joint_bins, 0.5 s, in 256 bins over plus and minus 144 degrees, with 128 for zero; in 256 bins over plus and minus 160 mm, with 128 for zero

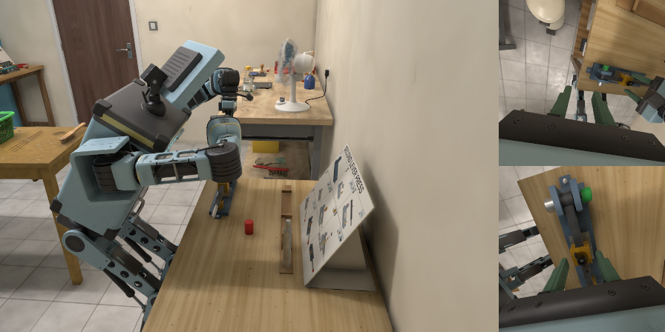R joints 129 4 -87 110 -83 91 -162, 353 57 93, 0 0 -100, 100 -2 0, 51. L joints 140 70 -76 131 -60 98 -114, 354 268 210, 0 -19 -98, 0 -98 19, 39. Torso joints 324. Base. Camera 569 -1184 732, -8 90 -43, 100 9 -1

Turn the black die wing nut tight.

128 128 128 128 128 128 128 31 128 128 128 128 128 128 128 90 128 128 128 128
